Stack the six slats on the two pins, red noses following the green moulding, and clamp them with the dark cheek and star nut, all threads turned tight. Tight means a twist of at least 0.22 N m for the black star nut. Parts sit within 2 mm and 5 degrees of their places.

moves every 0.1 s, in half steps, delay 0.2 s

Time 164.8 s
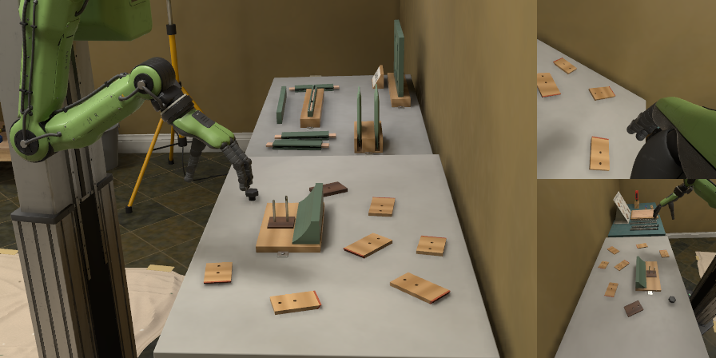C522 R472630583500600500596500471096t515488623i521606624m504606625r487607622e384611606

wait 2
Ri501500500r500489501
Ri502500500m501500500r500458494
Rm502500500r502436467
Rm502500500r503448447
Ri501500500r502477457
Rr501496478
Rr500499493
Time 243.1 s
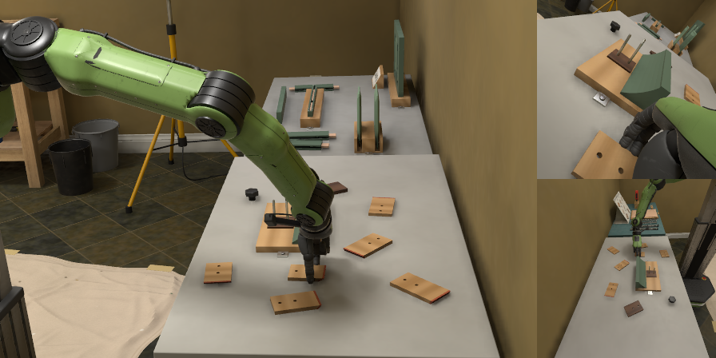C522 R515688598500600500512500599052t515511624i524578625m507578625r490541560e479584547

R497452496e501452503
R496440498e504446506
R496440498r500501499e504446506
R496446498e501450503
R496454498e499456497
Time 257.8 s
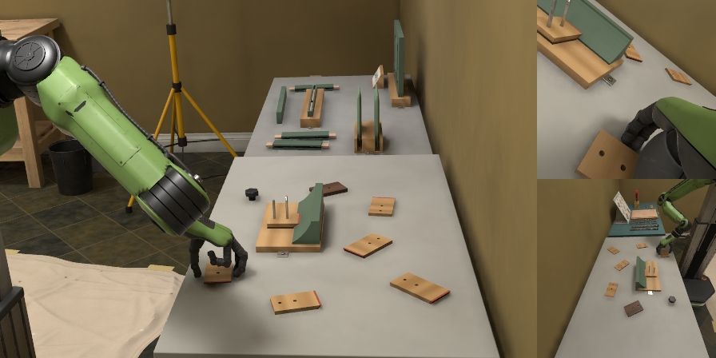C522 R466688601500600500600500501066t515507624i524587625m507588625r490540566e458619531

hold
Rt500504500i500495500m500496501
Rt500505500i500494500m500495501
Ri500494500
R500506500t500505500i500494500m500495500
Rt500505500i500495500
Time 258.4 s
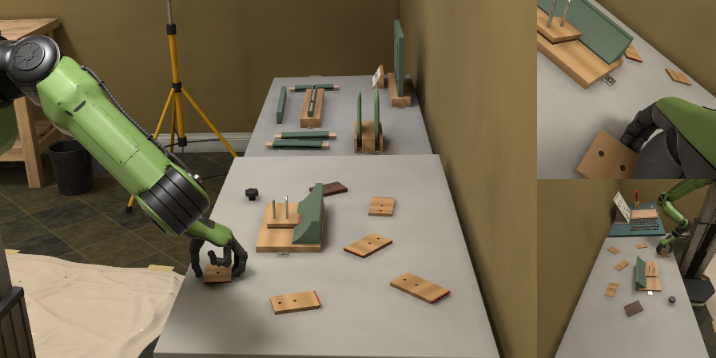C522 R466688601500600500600500501059t515510624i524582625m507586625r490540566e459618531

Ri500495500m500495500
Rt500499500i500501500m500495500
Rt500499500
Rm500495500
Rm500495500
hold
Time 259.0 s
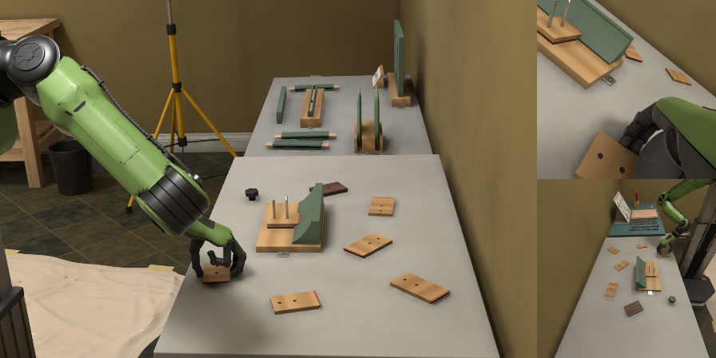C522 R466688601500600500600500501054t515511624i524580625m507580625r490540566e458619531

Rm500495500
Rt501504500i499498500m500499500
Rt501509500i499496500m499497500r500500497
hold
Rr500500497
Rt501509500i500495500m500496500r500500497
Rr500500497
hold
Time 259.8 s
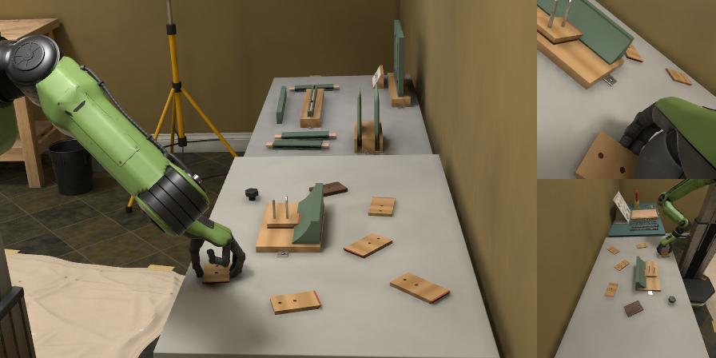C522 R466688601500600500600500502053t514512624i523580625m506580625r490541562e458619531

Rr500500497
R503498499e498494499
R503486499e498482499
R503470499t500508499r500501498e500466500
R500454500e502456501
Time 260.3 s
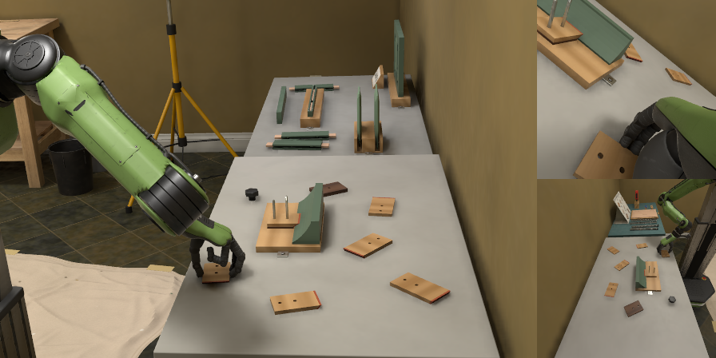C522 R466687601500600500600500501052t515512625i524579625m506580625r490541558e458617531

R500442500e505448503
R502444501r500501499e505448503
R502448501e504450502
R502450501e502452501
R500450500e502452501
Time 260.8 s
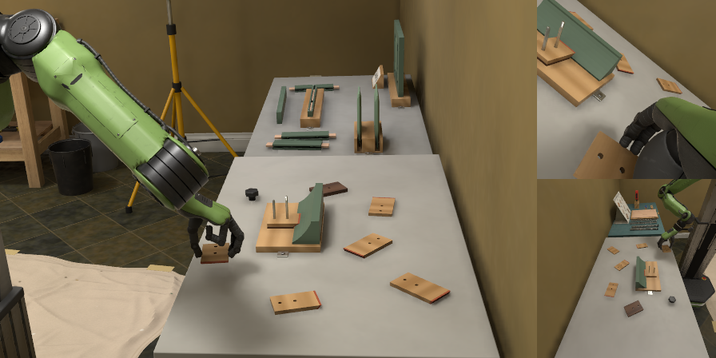C522 R466674601501600500600499501052t514512624i524579625m506580625r490542556e459604531

R500452500e500454500
R501454498e500454500
R501454498e500454500
R500454500e500454500
R500458500e496458500
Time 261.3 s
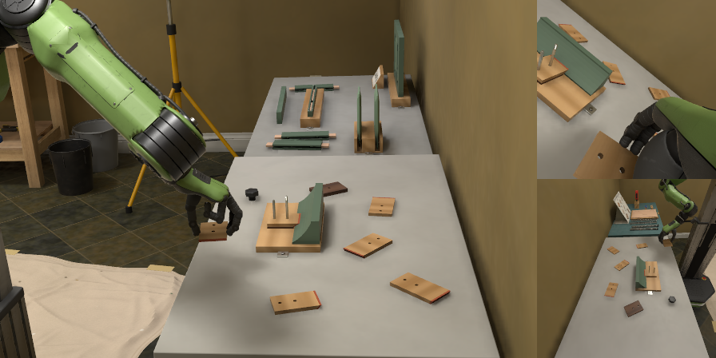C522 R466662600500600500600499501052t514512624i524579625m506580625r490542556e459592531

R502470501e494468499
hold
hold
hold
hold
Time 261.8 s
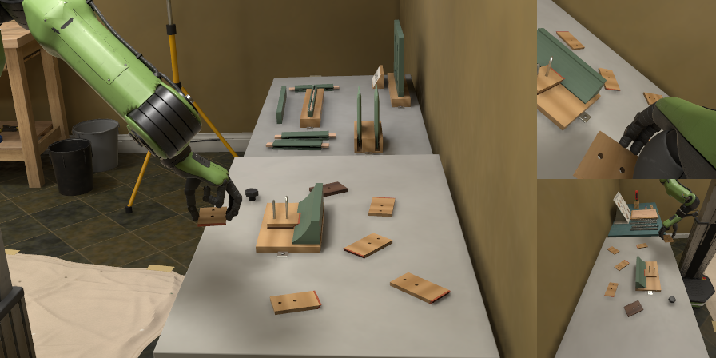C522 R466656601500600500600500501052t514512624i524579625m506580625r490542556e458585531

R498498499
B500500501
B505500510
B513500527
R499500506 B521501545
